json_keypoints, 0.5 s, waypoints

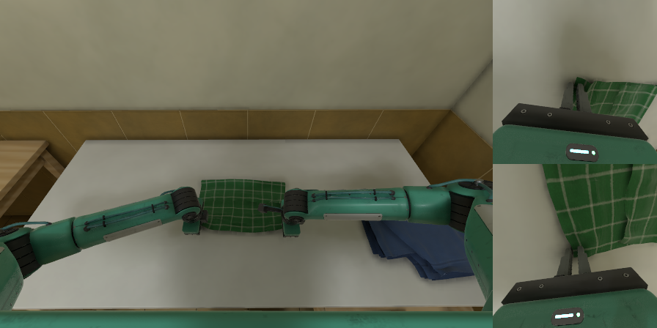R 472 -139 814, 15 0 -99, 99 0 15, 12. L 479 171 814, 16 0 -99, 99 -2 16, 8. Base. Head 0 49. Camera 130 0 1545, 66 0 -75, 0 -100 0
{"right": {"points": [453.1, -138.7, 932.9, 455.9, -138.6, 811.9, 487.4, -138.5, 816.8]}, "left": {"points": [460.0, 171.0, 932.6, 493.1, 171.1, 816.4, 465.9, 171.7, 811.9]}, "base": [0.0, 0.0, 0.000], "head": [0.001, 0.849]}

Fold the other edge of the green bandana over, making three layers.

{"right": {"points": [455.1, -139.3, 930.7, 461.4, -138.4, 810.2, 486.6, -138.5, 814.2]}, "left": {"points": [459.8, 171.3, 930.7, 492.3, 171.2, 814.5, 467.7, 171.7, 810.3]}, "base": [-0.6, 0.1, 0.001]}
